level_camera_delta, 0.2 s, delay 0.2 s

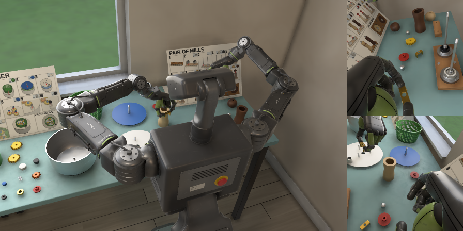R 259 860 1190, -7 90 -42, -98 1 18, 24, tips 16 20 106, 17 74 108, 6 44 74, -10 40 66, -22 39 60. L 31 927 1021, 25 93 -28, -73 -1 -68, 15, tips 17 -26 107, 17 -66 108, 7 -45 62, -10 -43 56, -22 -42 51. Base. Camera 1079, 4 67 74, 100 -6 0

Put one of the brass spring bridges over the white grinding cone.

R500500500500500500501t500500500i500500500m500500500l500500500 L599482471500534500485t500494498i501507497m500500500r500500500l500500500 B500500500
